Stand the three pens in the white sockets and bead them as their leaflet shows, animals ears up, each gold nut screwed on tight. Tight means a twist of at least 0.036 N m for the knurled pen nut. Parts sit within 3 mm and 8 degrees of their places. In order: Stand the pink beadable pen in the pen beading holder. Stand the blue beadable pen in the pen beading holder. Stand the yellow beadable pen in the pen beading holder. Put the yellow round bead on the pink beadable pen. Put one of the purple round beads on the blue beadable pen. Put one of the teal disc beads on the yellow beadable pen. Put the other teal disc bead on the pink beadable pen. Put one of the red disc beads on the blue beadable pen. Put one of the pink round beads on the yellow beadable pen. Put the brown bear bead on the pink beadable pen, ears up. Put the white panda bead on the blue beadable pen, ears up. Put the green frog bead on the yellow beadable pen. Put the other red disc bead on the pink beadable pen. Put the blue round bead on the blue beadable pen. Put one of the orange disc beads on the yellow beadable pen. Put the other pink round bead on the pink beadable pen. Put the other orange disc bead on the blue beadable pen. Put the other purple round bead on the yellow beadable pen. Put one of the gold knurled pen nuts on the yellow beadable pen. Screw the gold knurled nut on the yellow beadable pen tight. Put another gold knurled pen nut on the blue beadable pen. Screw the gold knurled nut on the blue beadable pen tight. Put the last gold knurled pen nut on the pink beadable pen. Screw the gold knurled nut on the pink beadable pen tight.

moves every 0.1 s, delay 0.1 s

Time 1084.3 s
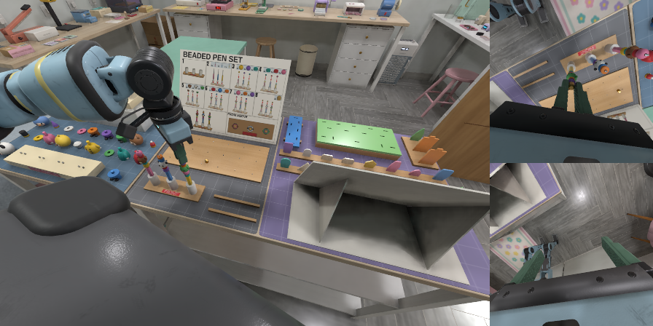C548 R636541230500600501587500450110e617503157 L460590334500600500439500579019e386543312 E530548

hold
L500501500500497500500
L500500500500478500500
L500500500500456500500e500497500
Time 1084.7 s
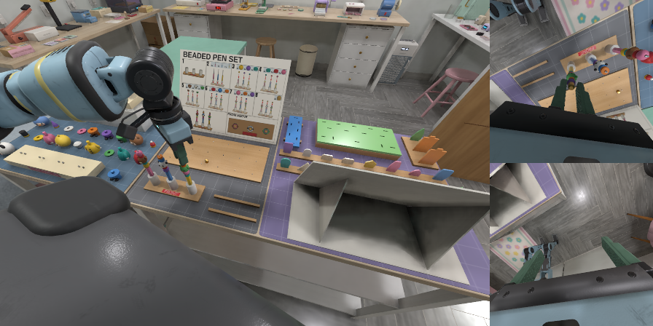C548 R636541230500600501587500450110e617503157 L460590334500600500435500576019e386543312 E530548

L500500500500445501500
L500500500500443501500
L501500500500442500500
L500500500501442500500
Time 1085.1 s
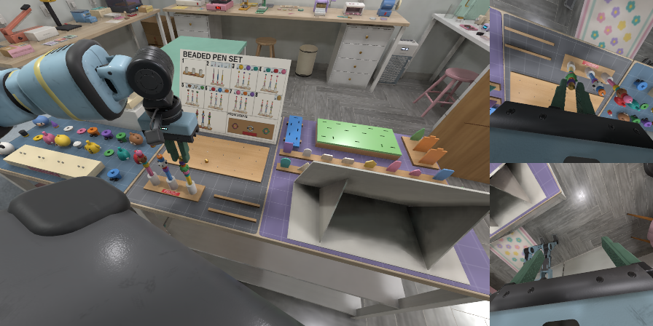C548 R636541230500600501587500450110e617503157 L460590333500600500400500506019e386542312 E530548

L500500500501442501500e500497500
L500499500500442501500
L500499500500442501500
L500501500500443501500
